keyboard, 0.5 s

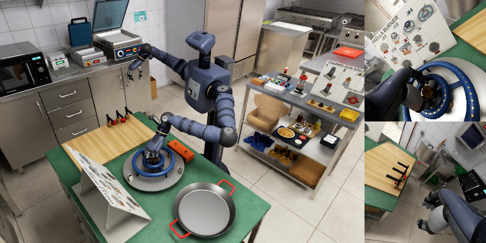R -320 722 1520, 0 100 0, -86 0 -50, 36, tips 15 22 124, 21 72 125, 4 73 126, -13 73 122, -28 75 110. L -139 864 872, 0 100 0, 62 1 78, 36, tips 15 -21 125, 23 -72 125, 6 -72 125, -10 -40 66, -21 -39 59. Base. Camera 1819, 1 59 81, 100 -2 0

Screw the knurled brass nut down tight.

R> x1 L> a1 f1 e2 x12 thumb -1 -6 -1 index 0 1 0 middle 0 2 0
